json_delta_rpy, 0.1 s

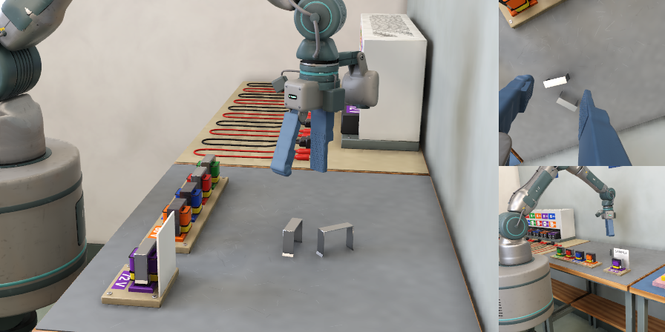R 556 -315 132, 0 0 -100, 89 45 0, 74. Camera 152 -1392 481, 25 92 -29, 97 -26 0

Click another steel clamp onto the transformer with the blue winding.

{"arm": {"position": {"x": 10.2, "y": -15.6, "z": -9.8}, "rotation": {"roll": -0.1, "pitch": 0.0, "yaw": -3.0}}}
